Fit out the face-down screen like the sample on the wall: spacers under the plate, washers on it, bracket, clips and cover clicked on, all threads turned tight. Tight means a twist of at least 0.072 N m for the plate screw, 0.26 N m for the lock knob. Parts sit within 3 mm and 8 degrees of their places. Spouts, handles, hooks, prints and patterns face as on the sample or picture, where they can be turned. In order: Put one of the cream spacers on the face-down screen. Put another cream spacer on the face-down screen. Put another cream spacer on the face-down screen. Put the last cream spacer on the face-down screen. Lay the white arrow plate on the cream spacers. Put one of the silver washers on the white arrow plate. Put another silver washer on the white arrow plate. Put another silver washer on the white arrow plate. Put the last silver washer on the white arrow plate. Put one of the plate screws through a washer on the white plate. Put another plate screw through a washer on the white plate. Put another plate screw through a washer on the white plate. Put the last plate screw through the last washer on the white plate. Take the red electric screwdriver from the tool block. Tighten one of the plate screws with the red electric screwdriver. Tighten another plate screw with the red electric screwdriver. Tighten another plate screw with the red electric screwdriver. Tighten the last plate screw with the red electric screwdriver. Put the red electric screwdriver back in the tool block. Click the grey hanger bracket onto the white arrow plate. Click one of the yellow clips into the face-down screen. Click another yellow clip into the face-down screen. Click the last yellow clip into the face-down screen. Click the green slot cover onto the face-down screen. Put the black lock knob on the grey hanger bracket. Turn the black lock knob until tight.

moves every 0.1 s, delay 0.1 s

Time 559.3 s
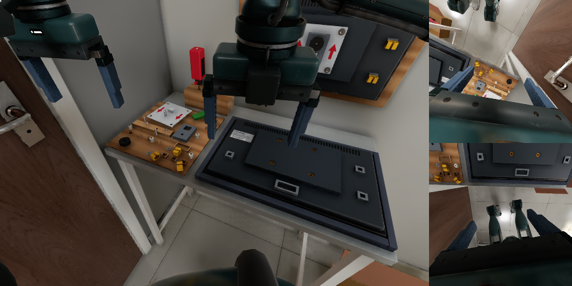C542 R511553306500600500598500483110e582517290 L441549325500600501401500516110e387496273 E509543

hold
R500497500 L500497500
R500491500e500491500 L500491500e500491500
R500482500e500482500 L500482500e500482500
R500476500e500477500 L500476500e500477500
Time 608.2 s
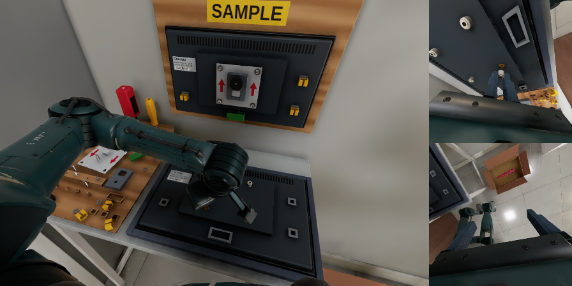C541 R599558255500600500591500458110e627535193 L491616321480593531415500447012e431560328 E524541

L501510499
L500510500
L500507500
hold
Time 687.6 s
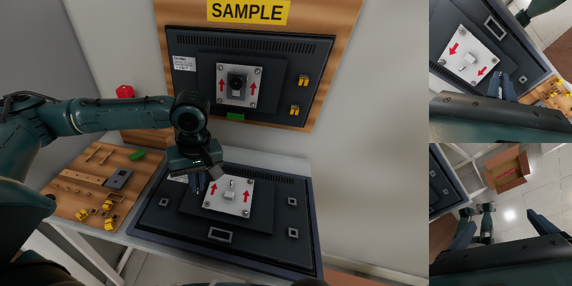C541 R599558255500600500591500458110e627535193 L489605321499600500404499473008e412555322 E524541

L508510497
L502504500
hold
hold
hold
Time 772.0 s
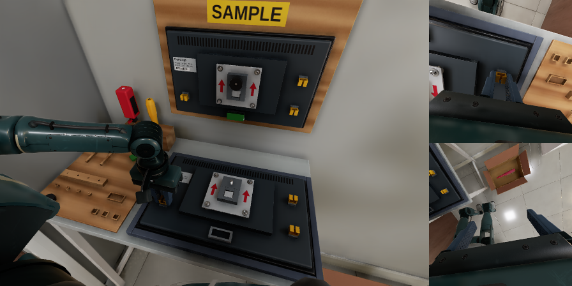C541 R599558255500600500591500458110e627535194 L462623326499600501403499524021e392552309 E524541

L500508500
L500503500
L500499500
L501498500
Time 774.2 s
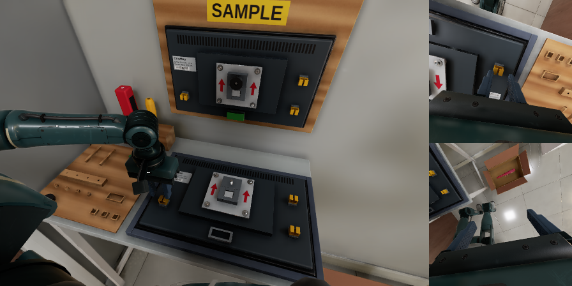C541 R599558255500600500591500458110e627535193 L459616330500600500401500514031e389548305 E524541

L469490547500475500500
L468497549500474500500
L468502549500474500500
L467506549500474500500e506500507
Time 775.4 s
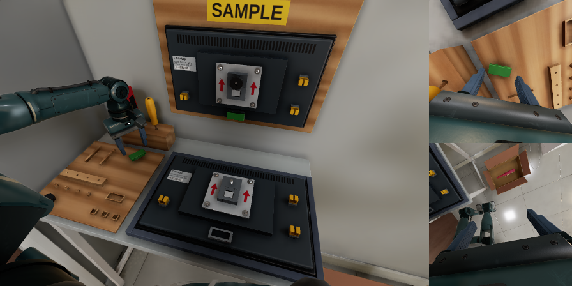C541 R599557255500600500591500458110e627535193 L428621376501600500425500434066e395550311 E524541

hold
hold
L500508501
L500516501500499500500
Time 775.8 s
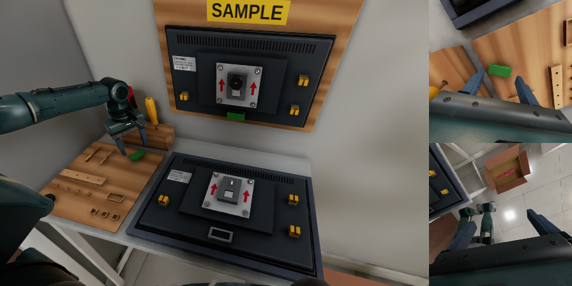C541 R599557255500600500591500458110e627535193 L428622376500600500424500434066e395550311 E524541

L501520501
L501518501
L500511500
hold
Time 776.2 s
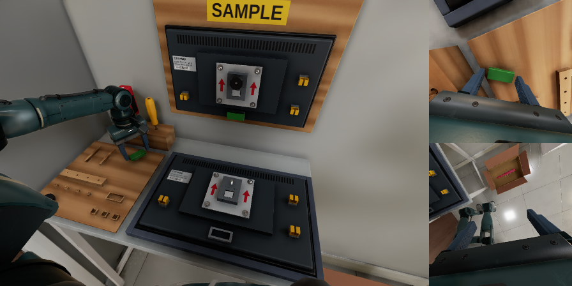C541 R599557255500600500591500458110e627535193 L428629376500600500425500434066e396553312 E524541

hold
L500500499500500500482
hold
L500500500
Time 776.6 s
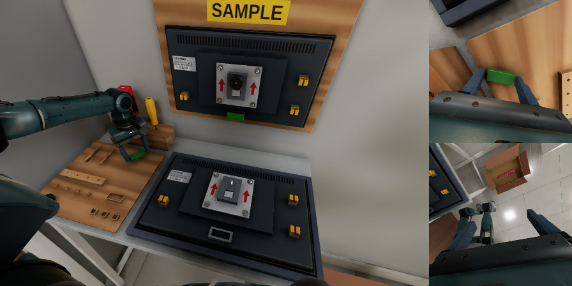C541 R599557255500600500591500458110e627535193 L428630376500600500425500434061e396553312 E524541

hold
hold
hold
L500498500500500500491
L500495500
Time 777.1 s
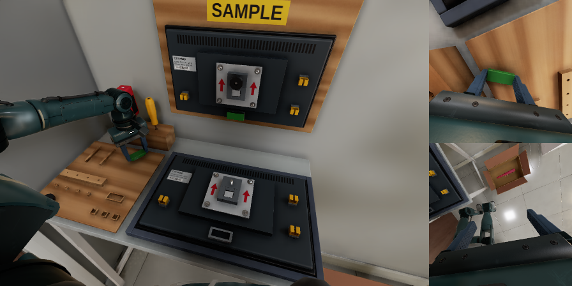C541 R599557255500600500591500458110e627535193 L428630376500600500425500434055e396553312 E524541

L502489498
L506484494500502500500
L517477483500507500500
L528473472500511501500
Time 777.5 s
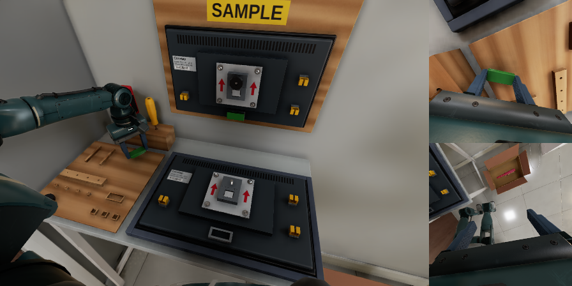C541 R599557255500600500591500458110e627535193 L430624374500600500424500436055e395552311 E524541

L535475463500514501500
L539479459499516500500
L542484457499516499500e499493500
L543486457499516500500
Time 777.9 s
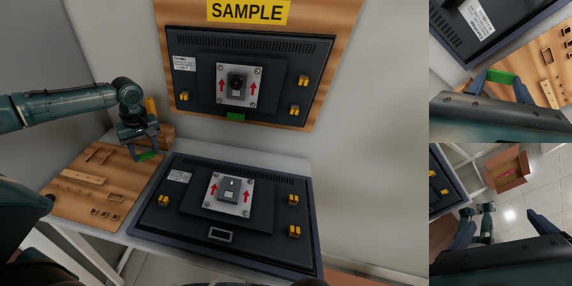C541 R599557255500600500591500458110e627535193 L445614359500600501412500453055e391549308 E524541

L543488456499517500500
L543491456499517500500
L543493457499517500500
L543494457499517500500
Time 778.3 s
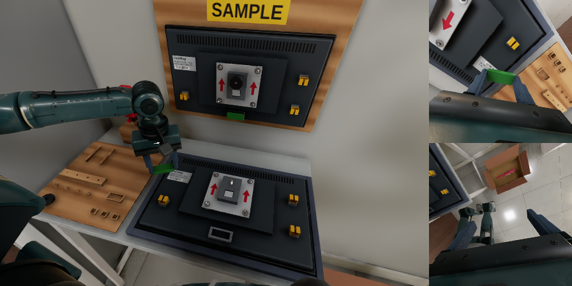C541 R599557255500600500591500458110e627535194 L464609340499600500403500476055e394547311 E524541

L543496456499516499500
L544497455500517499500
L543500456500517500500e541504524
L543503457500516500500e546507523
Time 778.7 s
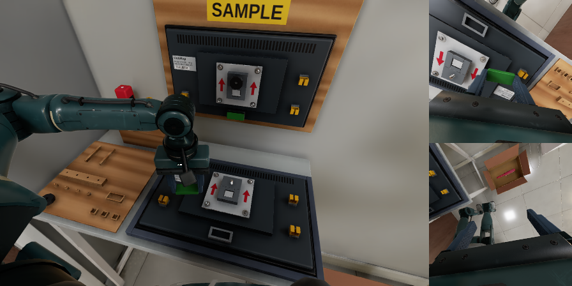C541 R599557255500600500591500458110e627535194 L482608321500600500400500501055e405550319 E524541

L540508460499515500500e547509520
L535512464499514499500e545513514
L524514476500510499500
L512514487500505500500
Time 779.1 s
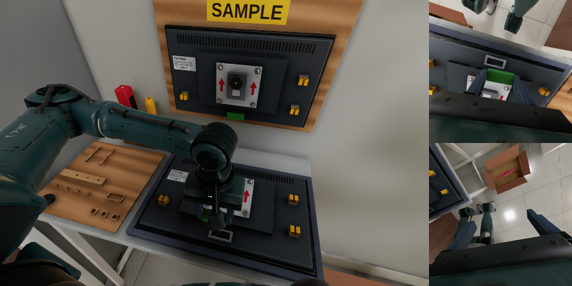C541 R599557255500600500591500458110e627535193 L498612305500600500403500523055e425554327 E524541

L504509495
L502503499
hold
L500500500
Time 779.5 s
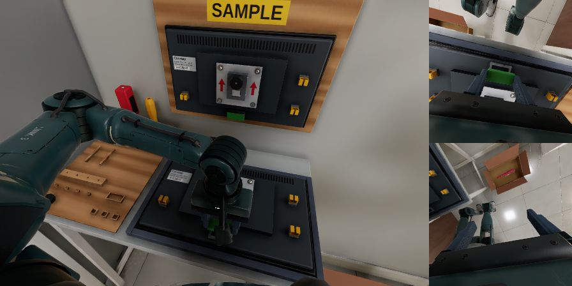C541 R599557255500600500591500458110e627535193 L501615303500600500403500525055e430557328 E524541

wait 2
L500506500
L500513500
L500517500500501500500
L500516500
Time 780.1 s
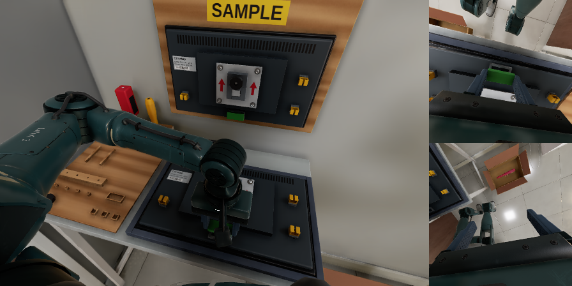C541 R599557255500600500591500458110e627535193 L500618303499600500403499525055e430558328 E524541

L500513500500500499500
L500509500
L500505500
hold
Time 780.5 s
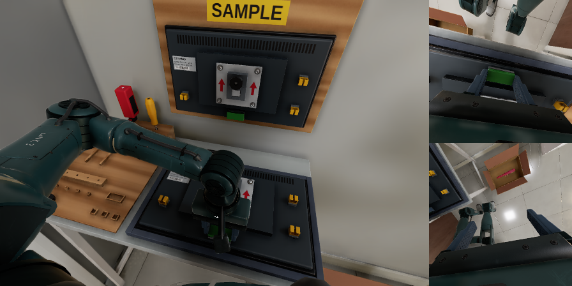C541 R599557255500600500591500458110e627535193 L501623303500600500403500525055e430561327 E524541

hold
L500507500
L500511500
L500515500
L500518500
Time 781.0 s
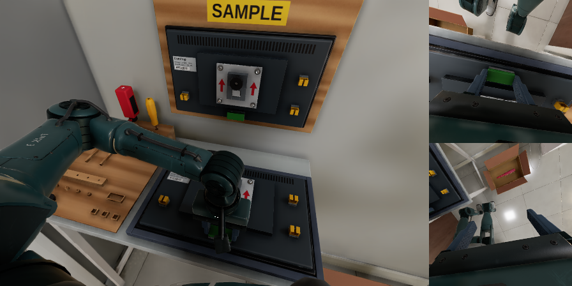C541 R599558255500600500591500458110e627535194 L501623303500600500403500525055e430561327 E524541

hold
hold
L499513500
L499508500
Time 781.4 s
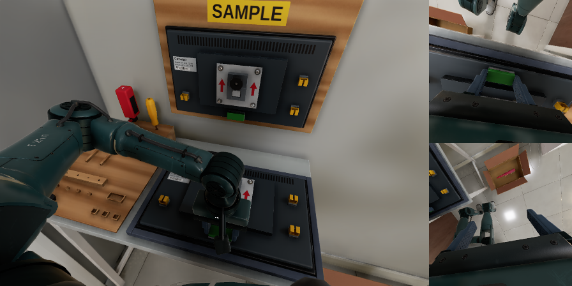C541 R599558255500600500591500458110e627535194 L501624304500600501403500525055e430562328 E524541

L500503500
L500498500
L500497500
hold
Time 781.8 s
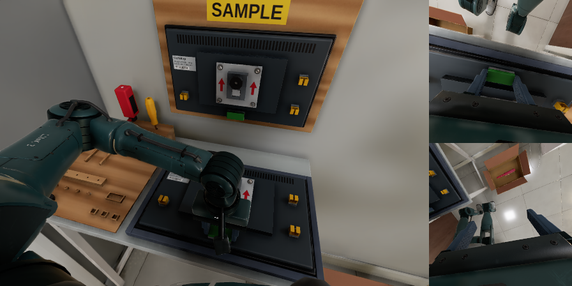C541 R599557255500600500591500458110e627535193 L501623303500600501403500525055e430561327 E524541

hold
hold
L500497500499500500510
hold
hold
